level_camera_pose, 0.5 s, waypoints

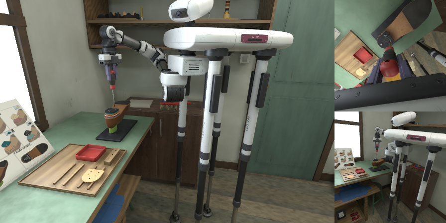R -291 180 1000, 1 100 0, 60 0 80, 31. Base. Camera 521, 1 35 94, 100 -2 0
R427545500501600500560500580031 B500500500

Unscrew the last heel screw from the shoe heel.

R427546499500600500600500491022
